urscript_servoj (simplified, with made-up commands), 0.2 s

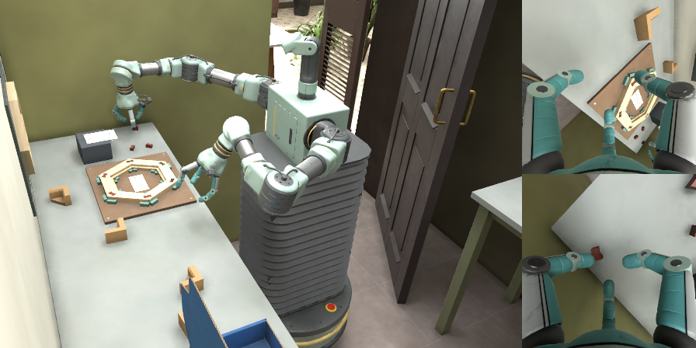R joints 98 58 -94 63 -137 124 117, 522 -540 52, -9 -11 -99, 91 40 -12, 44, tips 0 -32 135, 26 14 133, -25 14 133. L joints 95 36 -79 132 -150 111 58, 487 96 120, 57 -15 -81, 82 5 57, 83, tips 0 49 146, 43 -25 146, -43 -25 147. Torso joints 262. Base. Camera 900 1310 1013, -40 -74 -55, -89 45 5
right: servoj([1.7091, 1.0042, -1.6350, 1.0955, -2.3869, 2.1691, 2.0398])
right: rq_move(177)
right: set_thumb([0.000, -0.032, 0.135])
right: set_index([0.026, 0.014, 0.133])
right: set_middle([-0.025, 0.014, 0.133])
left: servoj([1.6551, 0.6348, -1.3793, 2.3033, -2.6195, 1.9415, 1.0129])
left: rq_move(106)
left: set_thumb([0.000, 0.049, 0.146])
left: set_index([0.043, -0.025, 0.146])
left: set_middle([-0.043, -0.025, 0.147])
set_torso([0.262])
set_base([0.000, 0.000, 0.0000])

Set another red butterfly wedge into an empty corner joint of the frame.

right: servoj([1.7074, 0.9962, -1.6582, 1.1057, -2.4387, 2.1998, 2.1480])
right: rq_move(187)
right: set_thumb([0.000, -0.033, 0.138])
right: set_index([0.023, 0.013, 0.132])
right: set_middle([-0.022, 0.013, 0.132])
left: rq_move(107)
left: set_thumb([0.000, 0.050, 0.146])
left: set_index([0.043, -0.025, 0.147])
set_base([0.000, 0.000, -0.0001])
